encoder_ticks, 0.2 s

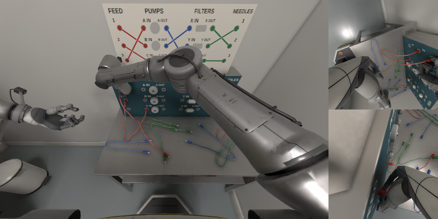R joints 104 -2 -93 58 90 -67 -166, 700 277 266, 46 59 -66, -8 -71 -70, 1, tips 18 39 121, 19 64 123, 7 48 68, -11 47 61. L joints 0 52 26 107 -73 97 -57, 444 359 340, 30 -95 0, 0 0 100, 17, tips 16 -28 122, 17 -74 123, 7 -47 80, -11 -44 71. Torso joints 787. Base. Head 0 46. Camera 132 4 687, 69 0 -72, 0 -100 0
3232,2028,986,2712,3076,1282,164,1,18,39,121,19,64,123,7,48,68,-11,47,61,2048,2645,2347,3263,1212,3152,1405,17,16,-28,122,17,-74,123,7,-47,80,-11,-44,71,787,0,0,2048,2048,2571

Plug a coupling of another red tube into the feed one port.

3230,2029,985,2710,3070,1284,166,0,20,63,111,23,41,110,7,48,68,-11,47,61,2051,2645,2344,3260,1211,3152,1404,17,16,-27,122,17,-74,123,7,-48,80,-11,-44,71,787,0,0,2048,2048,2571
